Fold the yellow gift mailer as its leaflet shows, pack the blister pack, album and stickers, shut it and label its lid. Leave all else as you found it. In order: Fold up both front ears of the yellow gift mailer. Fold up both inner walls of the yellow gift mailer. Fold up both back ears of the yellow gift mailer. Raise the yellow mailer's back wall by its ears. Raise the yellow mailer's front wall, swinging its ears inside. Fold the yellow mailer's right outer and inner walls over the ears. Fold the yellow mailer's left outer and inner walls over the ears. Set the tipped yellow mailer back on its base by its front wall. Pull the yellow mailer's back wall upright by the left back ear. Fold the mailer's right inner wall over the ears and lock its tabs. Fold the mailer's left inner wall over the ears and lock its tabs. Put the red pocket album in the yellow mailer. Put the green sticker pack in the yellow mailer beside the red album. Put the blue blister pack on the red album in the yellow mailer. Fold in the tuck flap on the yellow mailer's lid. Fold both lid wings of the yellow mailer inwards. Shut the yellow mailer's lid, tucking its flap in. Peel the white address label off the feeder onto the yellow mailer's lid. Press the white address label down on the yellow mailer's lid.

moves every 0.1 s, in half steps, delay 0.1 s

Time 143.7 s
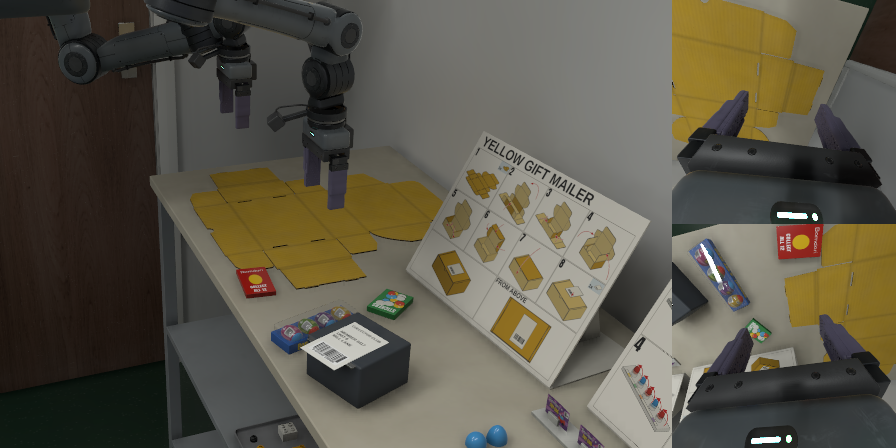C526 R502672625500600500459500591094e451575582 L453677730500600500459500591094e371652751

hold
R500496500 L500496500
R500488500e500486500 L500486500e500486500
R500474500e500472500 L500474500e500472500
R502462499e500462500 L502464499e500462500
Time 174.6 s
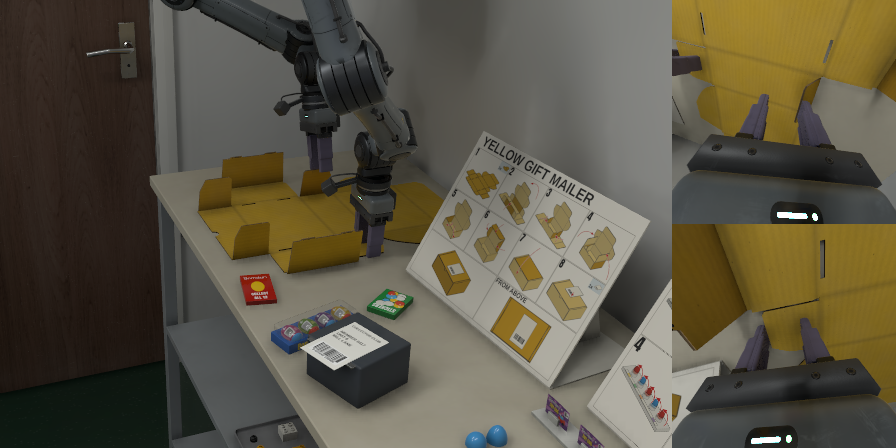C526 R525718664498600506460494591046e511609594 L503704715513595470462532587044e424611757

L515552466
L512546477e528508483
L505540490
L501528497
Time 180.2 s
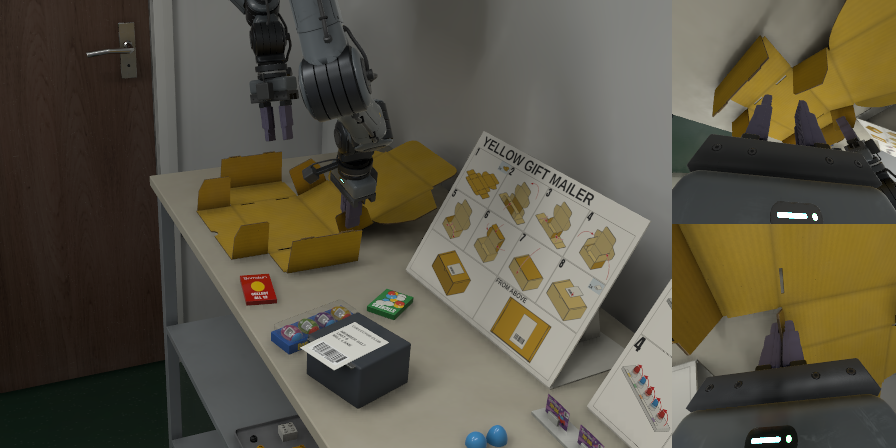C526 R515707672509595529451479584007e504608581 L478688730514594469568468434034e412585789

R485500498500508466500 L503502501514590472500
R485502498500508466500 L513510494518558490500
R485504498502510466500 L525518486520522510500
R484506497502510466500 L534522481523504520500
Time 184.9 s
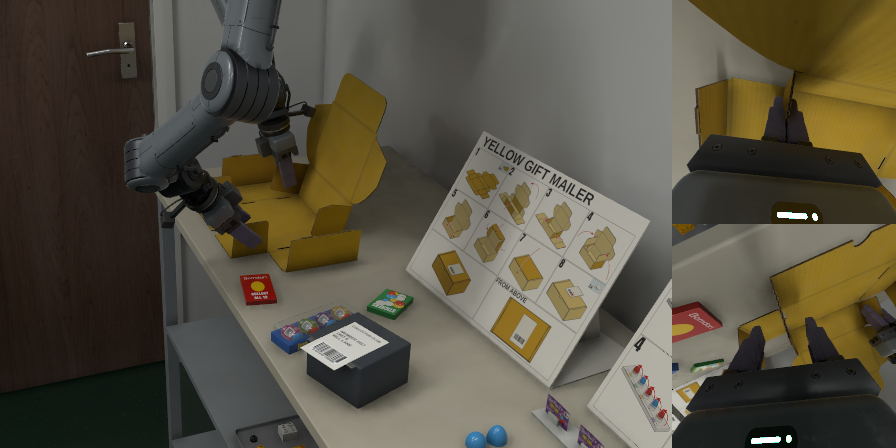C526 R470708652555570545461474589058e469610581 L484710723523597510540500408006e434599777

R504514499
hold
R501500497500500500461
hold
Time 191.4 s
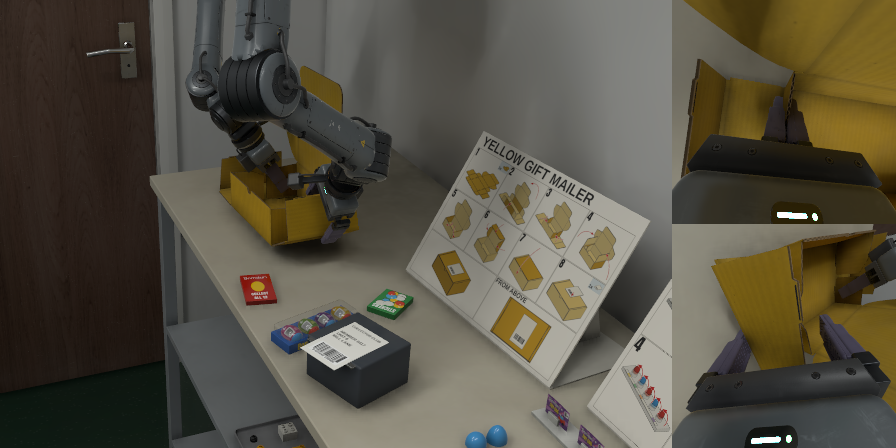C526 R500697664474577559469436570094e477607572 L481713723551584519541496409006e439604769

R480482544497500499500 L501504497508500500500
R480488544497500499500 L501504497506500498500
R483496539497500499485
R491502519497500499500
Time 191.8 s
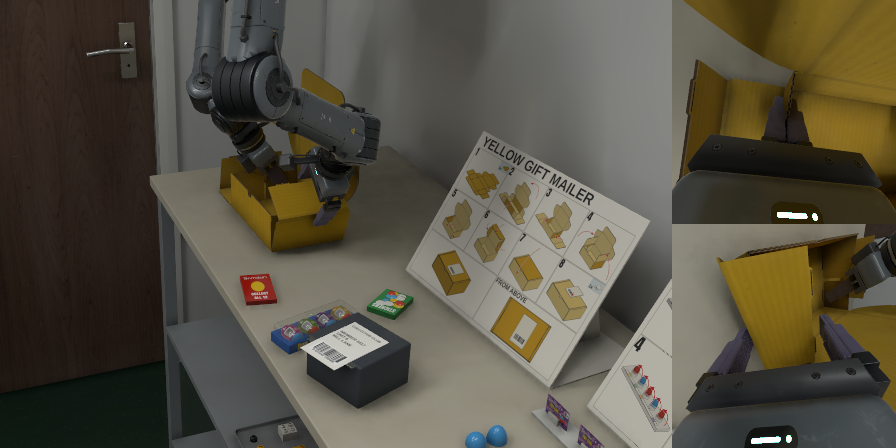C526 R496695672475578557469438572094e474609577 L482713723550584522541500409006e440605768

R499508498500500500471
R505510488
R507510487500502500472
R505508490
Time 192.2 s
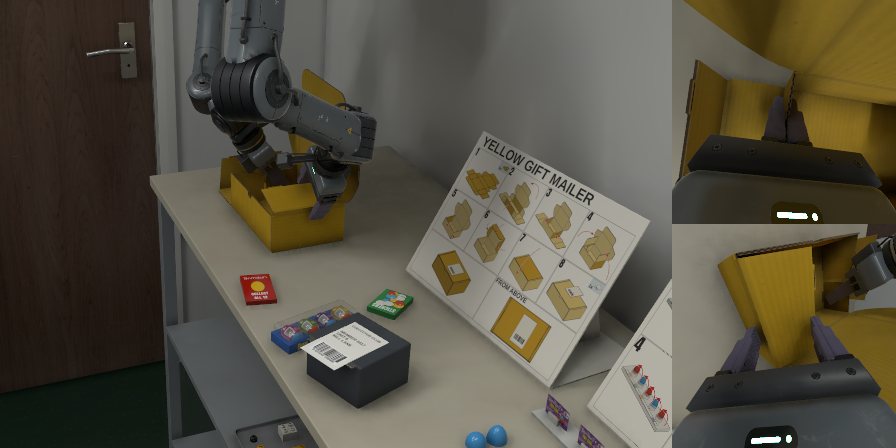C526 R497697671476579556468439573052e475609576 L481713723550584522541499409006e440605768

R502508493499500498500 L501504497503502497500
R502510493491500492500
R499510498483502484500
R497510503479504481500
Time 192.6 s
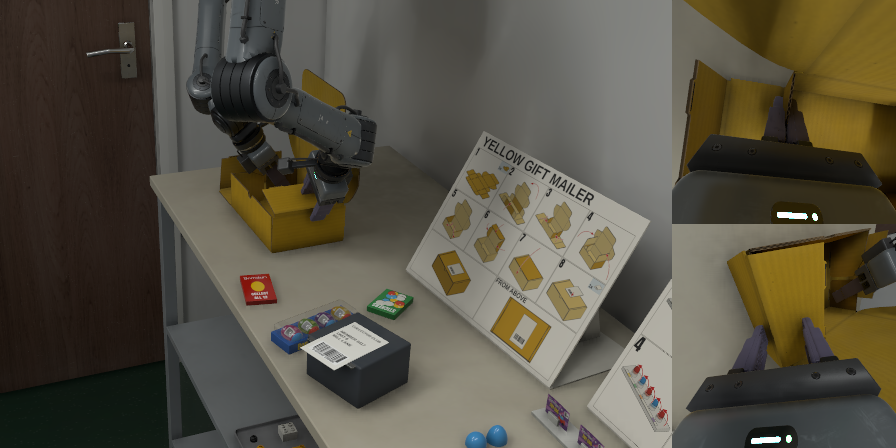C526 R497698670479583552466444575050e473608576 L482713723550584522541500409006e440605768

R495508504479504481500
R496506501479504481500
R496508501479504479500
R496510501481504479500
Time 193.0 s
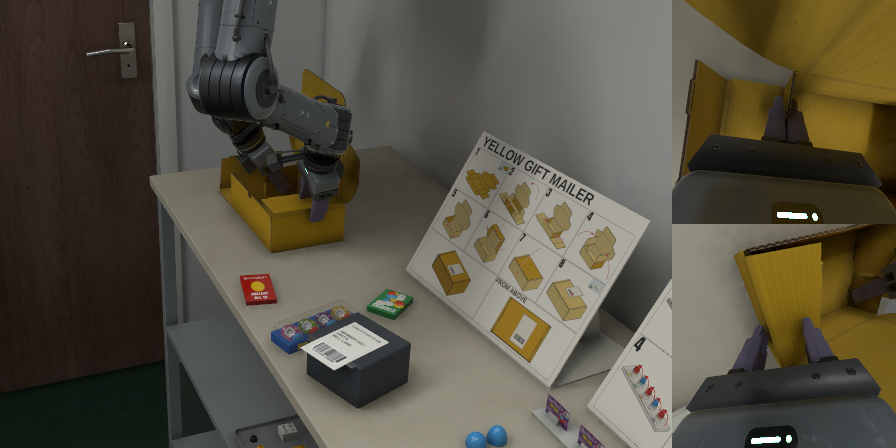C526 R497700671493592539462461584050e469608577 L482713723550584522540500408006e440605768

R496512501481504479500
R500518500483504474500
R503524501484504469500
R502526499486504469500
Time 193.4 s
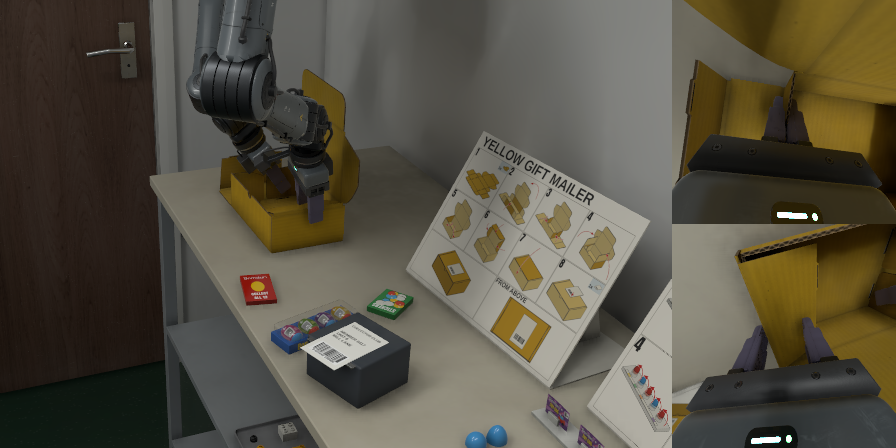C526 R496703671511596527459480589050e472610579 L482713723550584522540500408006e440605768

R502526499486506469485
R508532493489506470500
R513536489491504471474
R521534479484504476500
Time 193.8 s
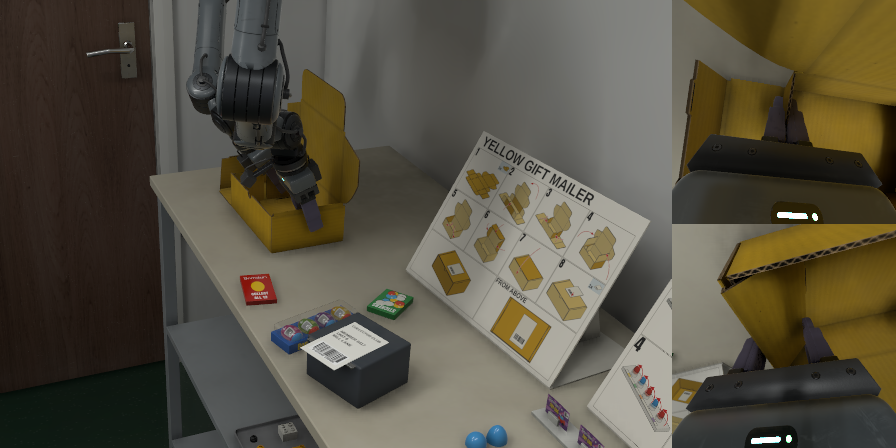C526 R498709671533593518460497592046e473613588 L482713723550584522540500409006e440605768

R521528473478504482500
R514520485484504490500
hold
R506506494495502497497
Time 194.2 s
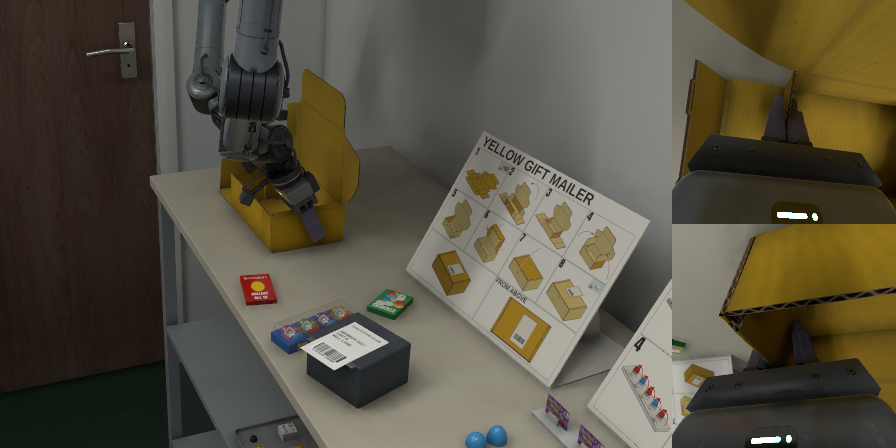C526 R500713667543590508462510592026e473614594 L482713723550584522540500409006e440605768

hold
hold
hold
R505504496497502499497
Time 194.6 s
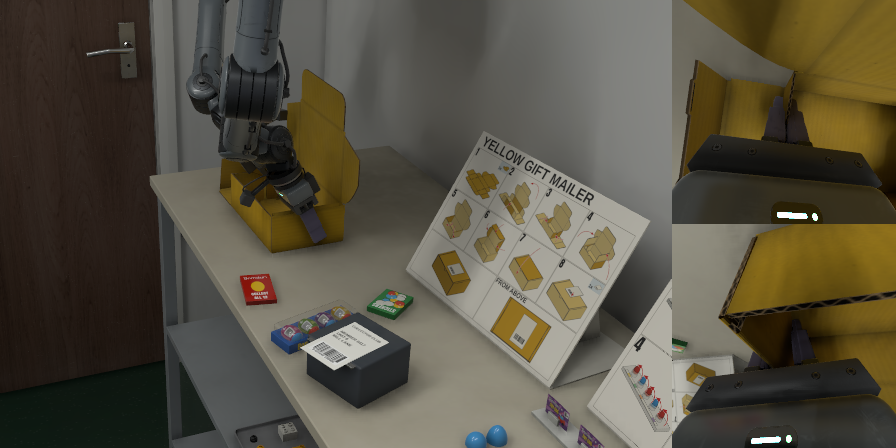C526 R500714667543590507462511592024e473615594 L482713723550584522540500409006e440605768

hold
hold
R506510498
R506518498499500498497
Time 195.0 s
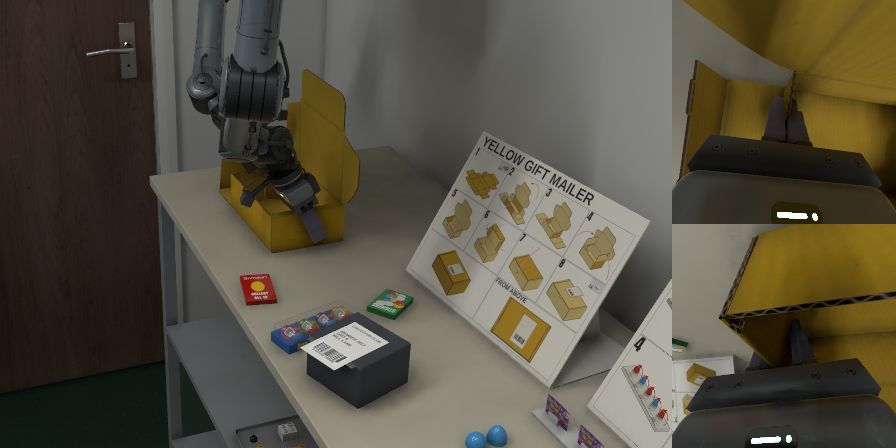C526 R501714667543590507462511592023e473615594 L481713723550584522540500409006e440605768

R506522498499500498508
R508526498497502497508
R510532499
R511534501
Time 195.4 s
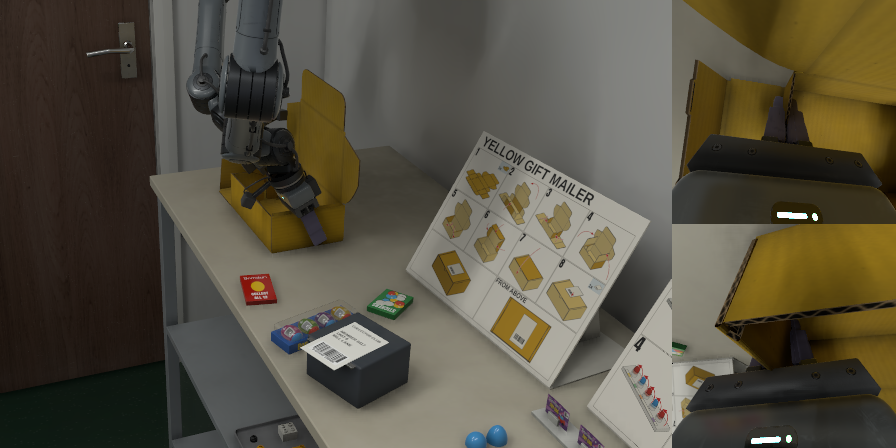C526 R500716667541591505463511592022e473615595 L481713723550584522541500409006e440605768

hold
R513530502501498491510
Re510506518
hold
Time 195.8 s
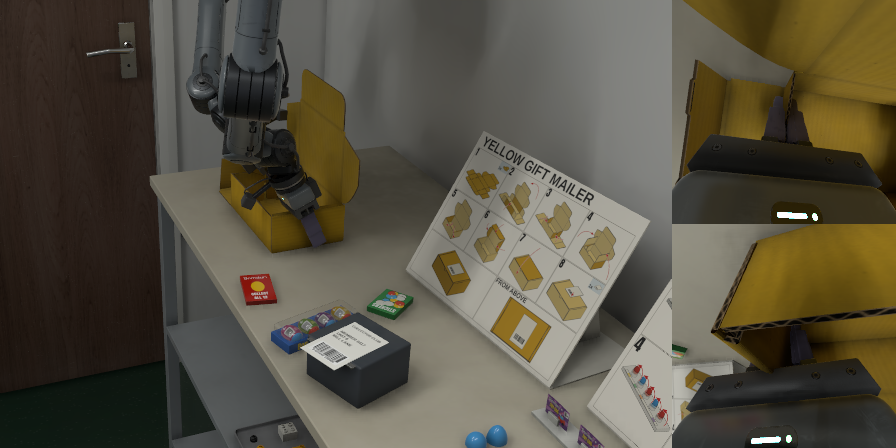C526 R500716667540591506463511592021e473615595 L481713723550584522541500409006e440605768

hold
R511530503502498493500
R511530503502498493497
hold
hold
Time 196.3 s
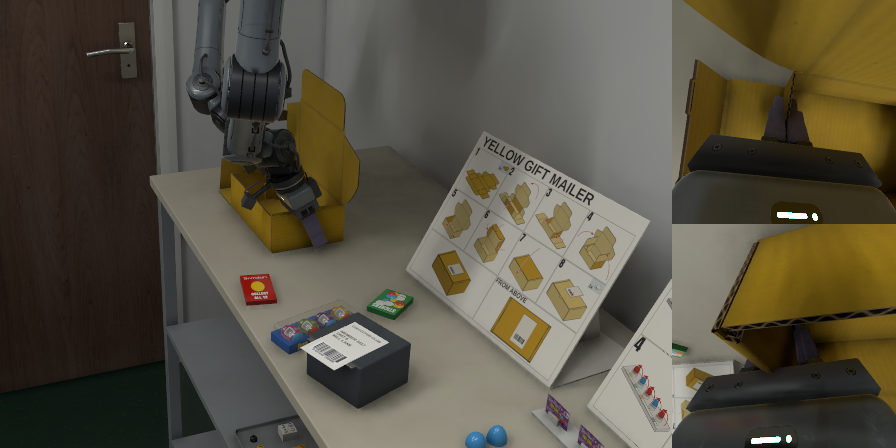C526 R500716666541591505463512592030e474615595 L481713723550584522541500409006e440605768

hold
R513528500501500491497
hold
hold
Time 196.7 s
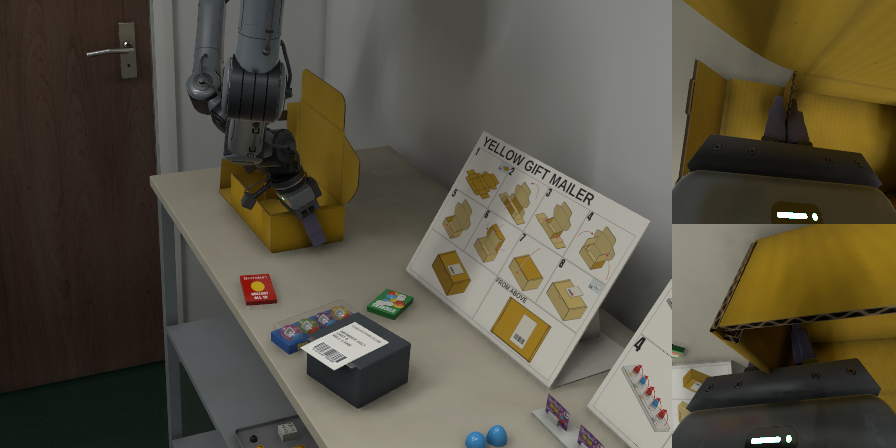C526 R500716667540591506462510592024e474615595 L481713723550584522541500409006e440605768

L502504499503502497518
hold
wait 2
L500504500501500496500
hold
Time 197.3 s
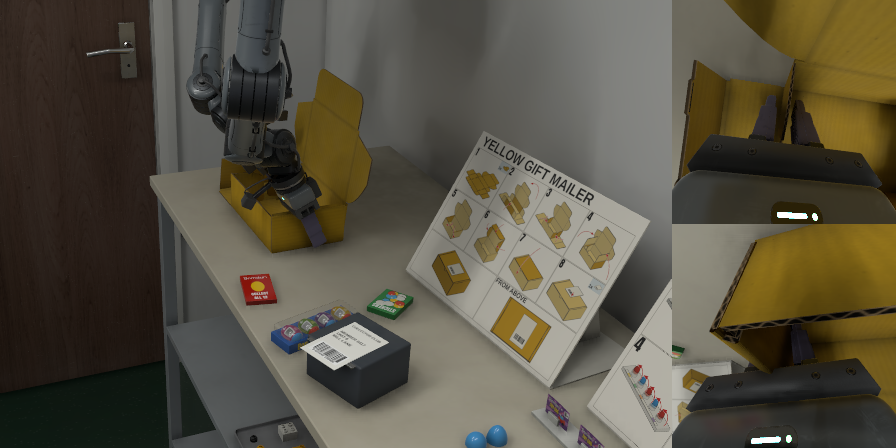C526 R500716667540591506462510592024e474615595 L482713722550584522540500408024e440605768

L496498499503500497516
R511520501506500494500 L478468490
R509510501514498498500 L462440485499500498508e480496510
R507502502516498499500 L470448491492502507500e471478536
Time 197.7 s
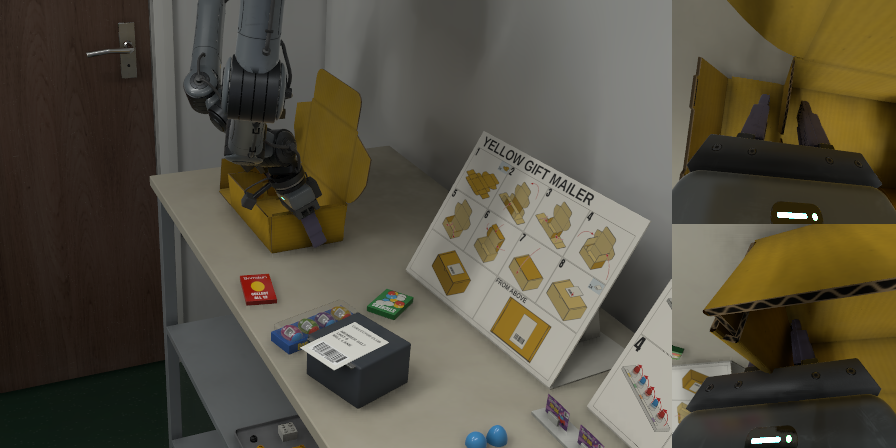C526 R500716668539592509461507592024e474614592 L478708721550584522540500408046e438604770

R507496502516496499490 L484468497483502518506
R505496503512496498490 L497476499477502522500
R502500499505498496490 L495478497476504524507
R498502501503500497500 L493478498475504527500
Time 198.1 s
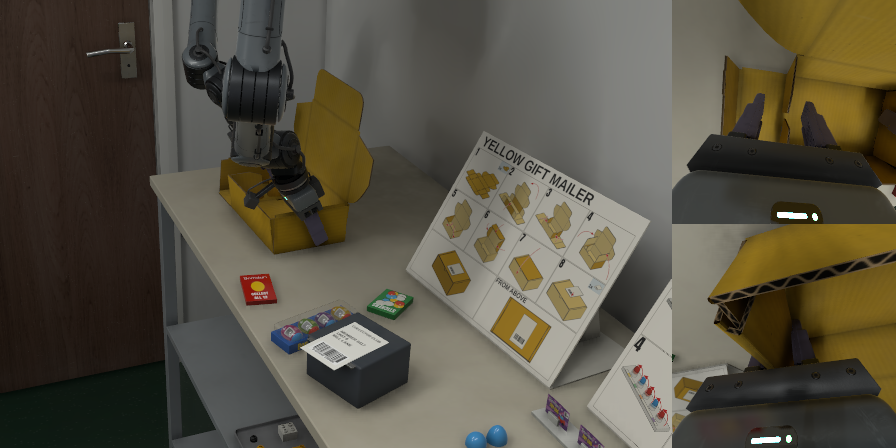C526 R501714668538591518460499591024e475613588 L474700720537593508539492408060e432595782

L492478502474504525511
R500504500501500497492 L484476517470506518500
R500504500499500498493 L477474534466506513512
R499504503500500500494 L474472544465504509500
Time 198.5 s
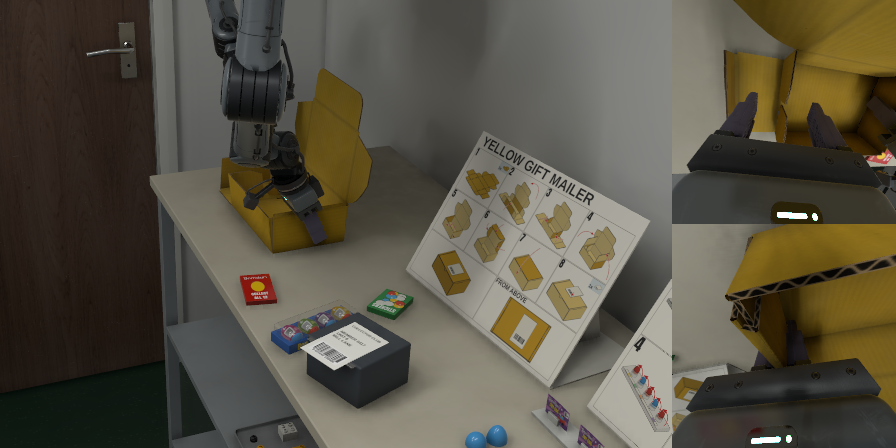C526 R501714668538591518460499591013e475613587 L472695722525596490537481409078e426584793

R499504503502500499494 L476472543464504507511
R499504503502500499494 L476472545464504505500
L478474543466498506500
L486484528472464519500
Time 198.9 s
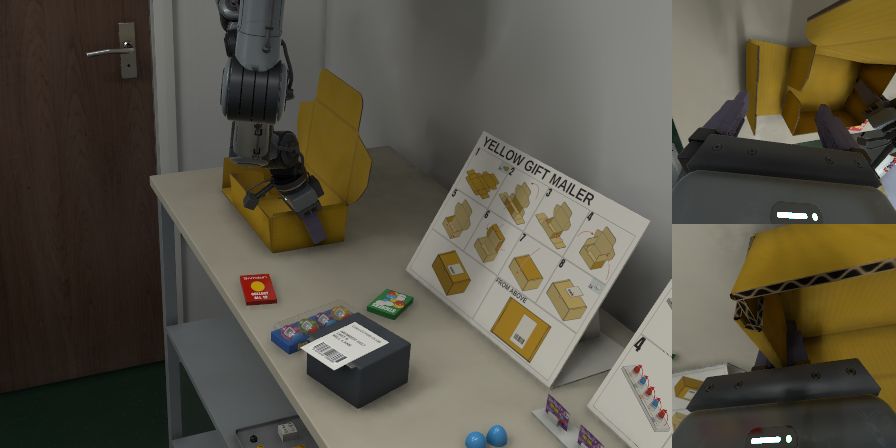C526 R501714668538591518460499591013e475613588 L467689732520591464537459416094e419570800

L494494508477428534500
R500504500 L497500499480412542500
L500502500480408544500
L500502500482408543500
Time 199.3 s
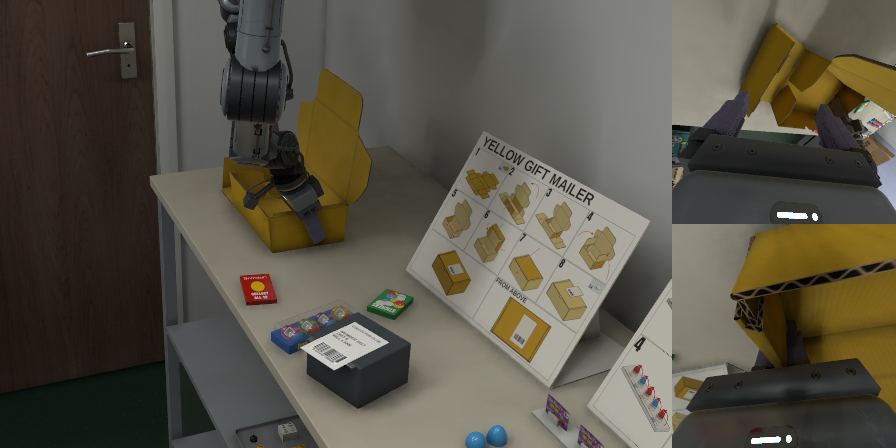C526 R501714668538591518460499591013e475613588 L465687734518589459582463456094e417569800

L499502498482408543500e497504499
L499500498482408543500
L500500500482408543500
L498500501482410543500
